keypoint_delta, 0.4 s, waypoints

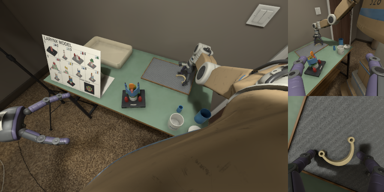R 277 641 559, -18 98 1, 4 0 100, 92, tips 0 -54 146, 0 54 147. L -235 326 136, 92 28 29, 29 4 -96, 126, tips 0 75 146, 0 -74 147. Base. Camera 667, 0 84 54, 100 0 0

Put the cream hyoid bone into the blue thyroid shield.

R500500501501499511499501485t500505500i500491500 L500500501500500499500500499 B500500500
